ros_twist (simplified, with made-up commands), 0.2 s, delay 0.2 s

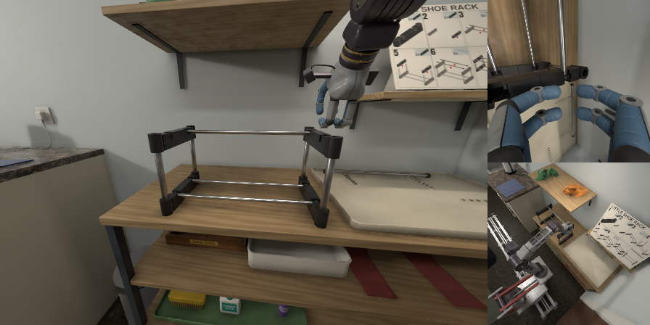R 811 32 247, 65 1 -76, 76 0 65, 20, tips 18 -17 130, 18 18 131, -18 18 130, -18 -18 131. Base. Head 7 18. Camera 327 201 271, 94 11 -31, 12 -99 0

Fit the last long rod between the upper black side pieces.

twist: {linear: {x: 0.040, y: -0.203, z: -0.106}, angular: {x: 0.00, y: 0.00, z: 0.00}}
gripper: {position: 0.020}
thumb: {thumb_x: 0.000, thumb_y: 0.000, thumb_z: 0.000}
index: {index_x: 0.000, index_y: 0.000, index_z: 0.000}
middle: {middle_x: 0.000, middle_y: 0.000, middle_z: 0.000}
ring: {ring_x: 0.000, ring_y: 0.000, ring_z: 0.000}
cmd_vel: {linear: {x: 0.000, y: 0.000}, angular: {z: 0.00}}
head: {pan: 0.00, tilt: 0.00}
